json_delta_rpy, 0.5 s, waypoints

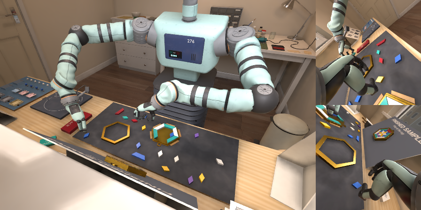R 564 -269 55, 2 3 -100, 56 83 4, 15, tips 15 20 91, 14 58 91, 5 37 62. L 414 -67 59, 3 -8 -100, -32 94 -9, 15, tips 14 -20 90, 14 -59 91, 6 -37 62. Base. Camera 891 210 543, -74 -33 -59, -41 91 1

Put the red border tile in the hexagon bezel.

{"right": {"position": {"x": 0.3, "y": -2.3, "z": -0.2}, "rotation": {"roll": -0.4, "pitch": 0.1, "yaw": 1.0}, "thumb": {"thumb_x": -0.4, "thumb_y": -0.6, "thumb_z": 0.6}, "index": {"index_x": 0.1, "index_y": 0.8, "index_z": -0.1}, "middle": {"middle_x": 0.0, "middle_y": 0.0, "middle_z": 0.1}}, "left": {"position": {"x": -53.0, "y": -171.0, "z": -13.2}, "rotation": {"roll": 3.0, "pitch": 0.8, "yaw": -28.6}, "thumb": {"thumb_x": 0.1, "thumb_y": -0.7, "thumb_z": 0.0}, "index": {"index_x": -0.3, "index_y": -0.4, "index_z": -0.1}, "middle": {"middle_x": 0.0, "middle_y": 0.0, "middle_z": 0.1}}, "base": {"forward": 0.1, "left": -0.2, "turn_left": 0.0}}
